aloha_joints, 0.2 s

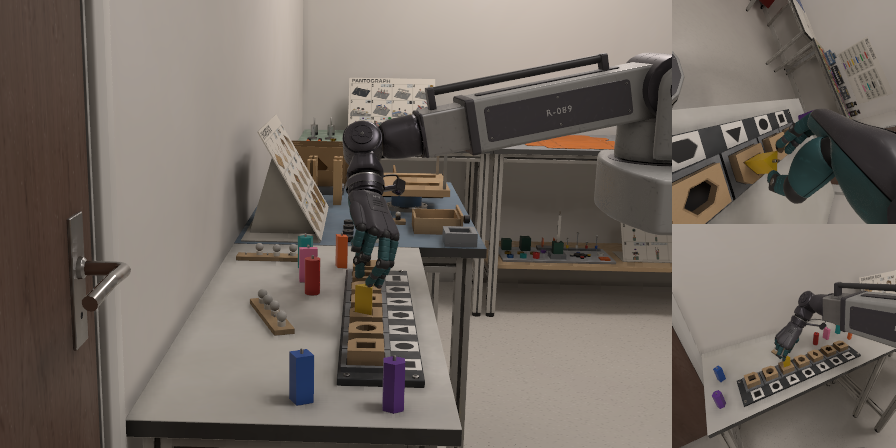R joints -7 78 57 39 -81 -124, 558 179 106, 26 11 -96, -47 88 -3, 34, tips 15 23 121, 24 72 123, 6 72 123, -9 32 78, -18 32 70. Torso joints 693. Base. Camera 569 1588 504, 3 -98 -22, -100 -3 2
[-0.124, 1.370, 0.057, 0.680, -1.417, -2.161, 0.37, 0.015, 0.023, 0.121, 0.024, 0.072, 0.123, 0.006, 0.072, 0.123, -0.009, 0.032, 0.078, -0.018, 0.032, 0.070, 0.693, 0.000, 0.000, 0.000]

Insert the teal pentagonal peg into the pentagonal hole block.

[-0.095, 1.398, 0.056, 0.679, -1.447, -2.134, 0.43, 0.015, 0.020, 0.121, 0.024, 0.074, 0.123, 0.006, 0.075, 0.123, -0.009, 0.031, 0.077, -0.018, 0.033, 0.071, 0.693, 0.000, 0.000, 0.000]
